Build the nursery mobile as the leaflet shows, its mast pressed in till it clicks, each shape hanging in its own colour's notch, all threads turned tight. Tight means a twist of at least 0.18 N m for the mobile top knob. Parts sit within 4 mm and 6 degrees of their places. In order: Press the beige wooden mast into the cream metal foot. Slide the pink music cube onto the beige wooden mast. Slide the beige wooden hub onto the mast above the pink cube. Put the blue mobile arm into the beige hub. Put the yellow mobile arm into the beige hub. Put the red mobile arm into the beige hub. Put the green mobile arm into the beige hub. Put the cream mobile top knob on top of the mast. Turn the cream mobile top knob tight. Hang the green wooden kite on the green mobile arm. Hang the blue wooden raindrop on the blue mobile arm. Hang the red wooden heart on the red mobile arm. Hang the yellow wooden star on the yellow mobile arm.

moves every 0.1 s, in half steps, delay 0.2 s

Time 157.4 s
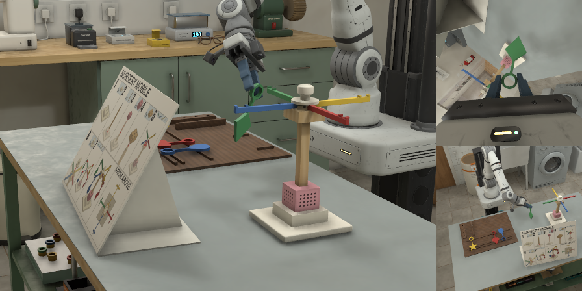C516 R524581639522565427552556565034e570486727

R509486457504526474500
R509486459504526474500
R507486459504526474500
R506488462503524476500
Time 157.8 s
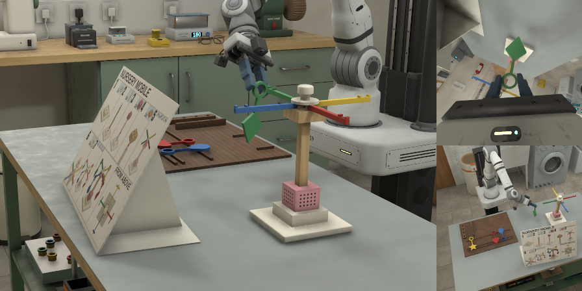C516 R525577629520563425575539553034e570486724

R504490472502518482500
R504492482501510488500
R502496492499504494500
hold
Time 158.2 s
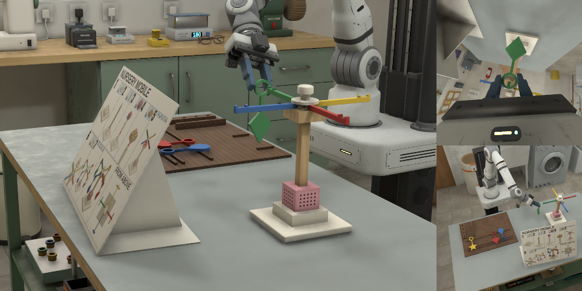C516 R526576623518562424586527543034e571487722

R500500500
hold
R502500498
R506498491
R511498480
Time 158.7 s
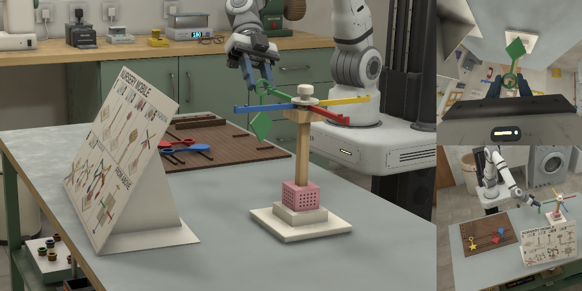C516 R526575622518562423587526542034e570487722

R515498470
R516500465
R515500468
R512500474
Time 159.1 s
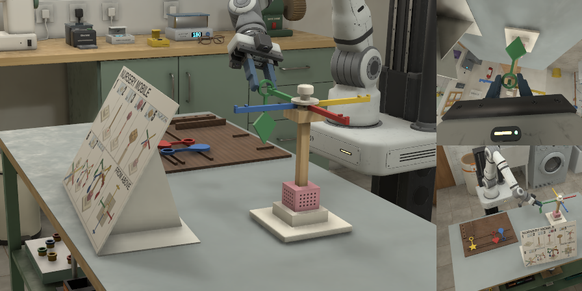C516 R528575618518562423587526542034e571487720

R507502485
R503506497
R500508502
R500508502
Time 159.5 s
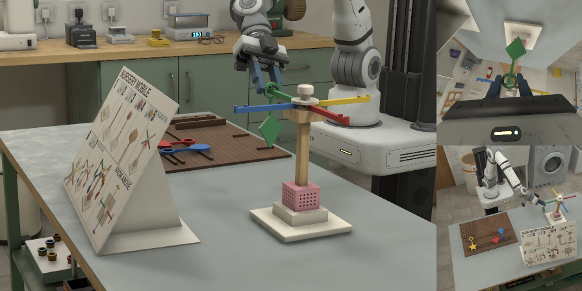C516 R531576613518562423587526542034e571488717

R500510500
R500508500
R500504500
hold
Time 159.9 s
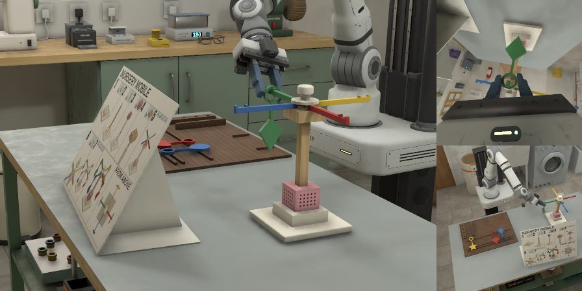C516 R531577613518562423587526542034e570489716

hold
R500500500500502500515
hold
hold
hold
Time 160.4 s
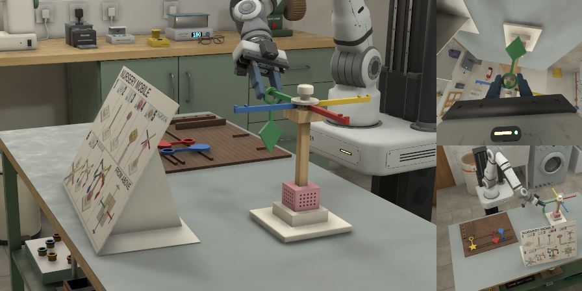C516 R531578613518562423587526541040e570489716

hold
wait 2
R500500500500500502500
R500500500500500502476
R500500500500500502500
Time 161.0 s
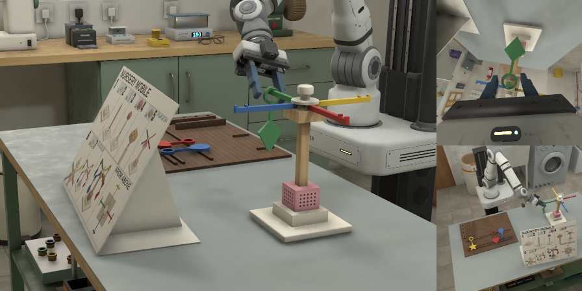C516 R531578613518562423587526541049e570489716

hold
hold
hold
hold
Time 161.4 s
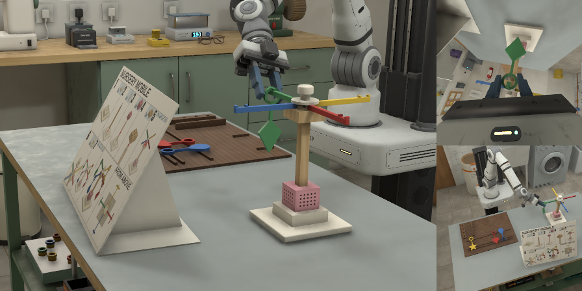C516 R531578613517562423587528541034e570488716

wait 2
R500496500500500498500
R500492500503500497500
R500488502
R500488502502500498500
hold
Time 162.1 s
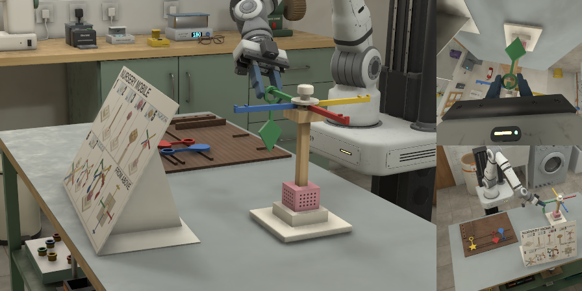C516 R531577613518562424587526541034e570488717

R500498500500500498500
hold
hold
hold
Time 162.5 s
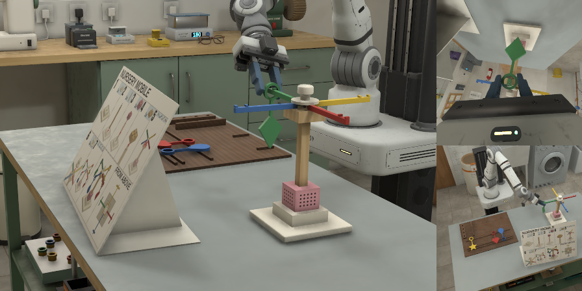C516 R531576613519563424588524542034e570488717

hold
R500502500
hold
R500506500
R502508500
R502508500
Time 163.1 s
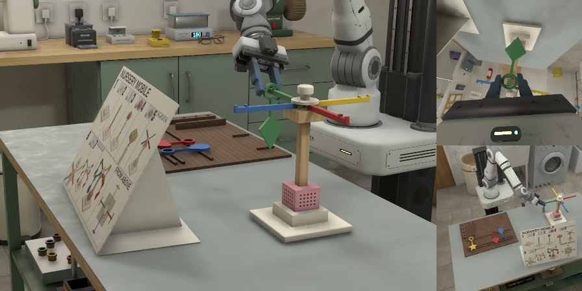C516 R531577613519563424588524542034e570488717

R500508500
hold
hold
hold
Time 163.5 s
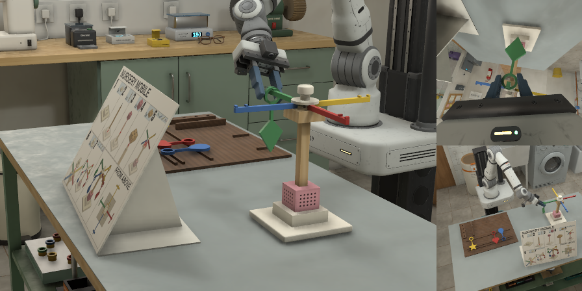C516 R531578613519563424588524542034e570489716

R500498500500500500515
hold
hold
hold
hold
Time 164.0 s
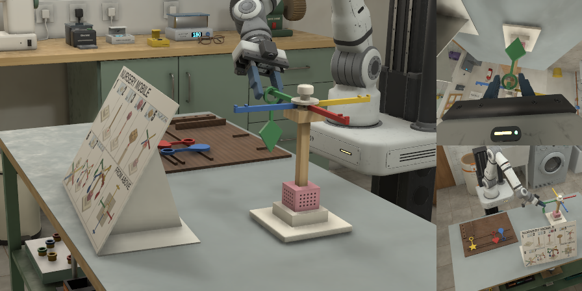C516 R531578613519563424588524542044e570489716

hold
R497490514
R492480529500498500500
R480474555500490500500
R465482574502482500500
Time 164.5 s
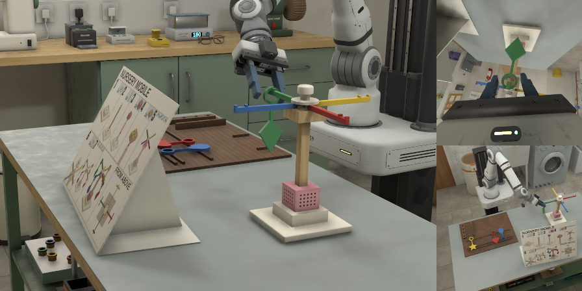C516 R530577615519562424588524542049e571488718

R451504585502474498500
R440526585505470497500
R435544582505468495500
R433550580505470495500
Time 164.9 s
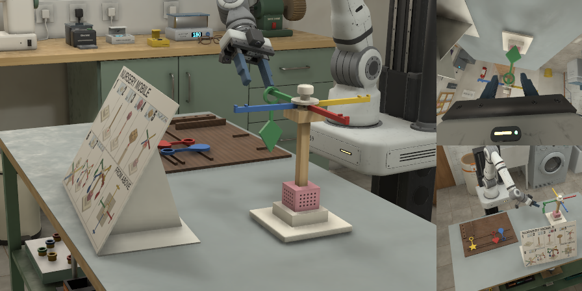C516 R522575631530563428581524554049e564489722

R434554578504472493500
R435554574504472493500
R435558572504474491500
R435558572504478491500
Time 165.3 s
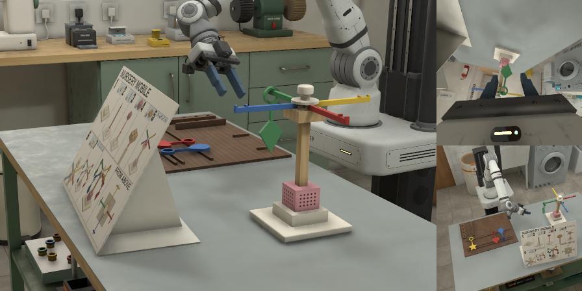C516 R510584646545563437570519569049e551495721

R433560571505480489500
R434560569505482489500
R434562567505482489500
R436560568505484489500
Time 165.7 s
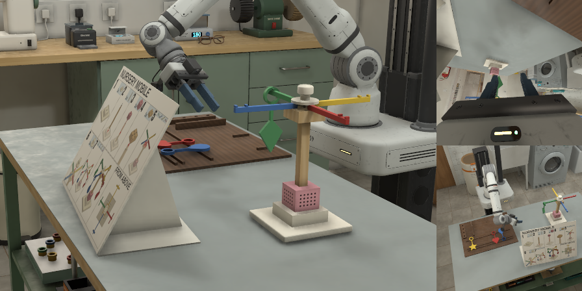C516 R494598664562560449556511582049e527512721

R434560567503486488500
R434560567503488488500
R434558565503488488500
R442552561503490488500
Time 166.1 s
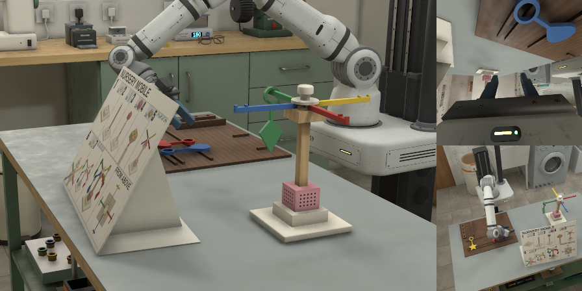C516 R480611678572555458547505588049e511531725

R455540547502494490500
R471524530501496494500
R489510514
hold
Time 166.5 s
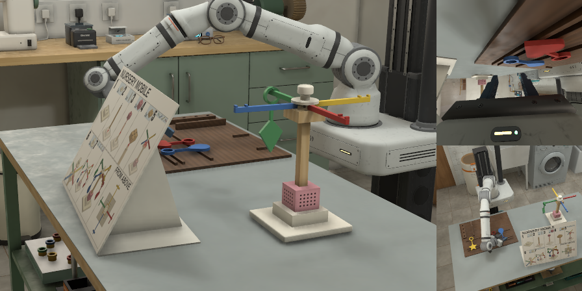C516 R468621690579550464542500591049e502549728

R500500500500500500500
hold
hold
R509510498
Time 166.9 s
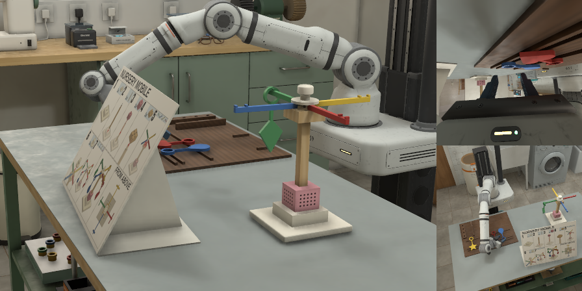C516 R468622691579549464541500591049e502550729

R516524493
R518530492
R516528491502500500500
R511516496
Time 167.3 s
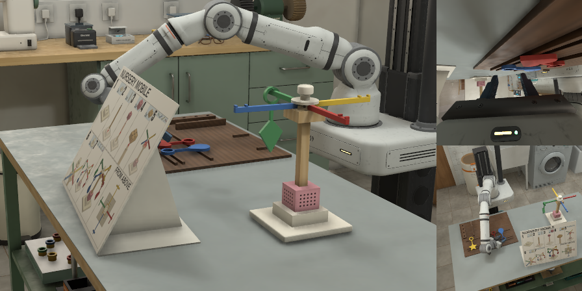C516 R469624691579549464541500591049e502550728

R504506499
hold
R500498500500500500475
hold
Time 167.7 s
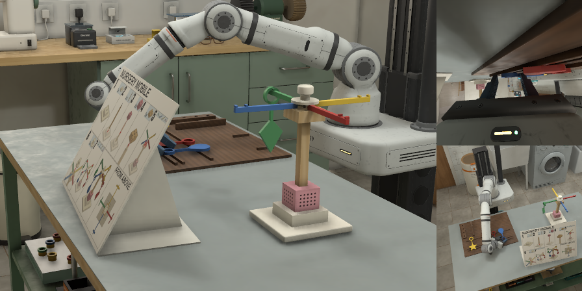C516 R471628689579549465541499591049e502550727

hold
hold
hold
hold
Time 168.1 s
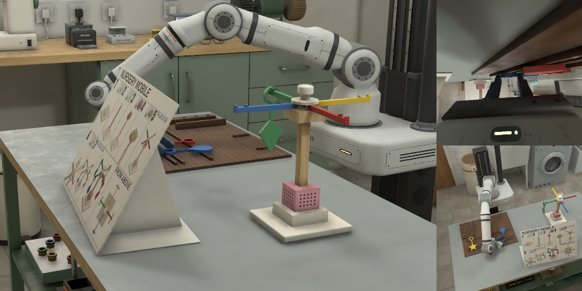C516 R471628689579549465541499591034e502550727

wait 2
R502486500
R503468497497500503500
R513446478493500513500
R526434457487498524500
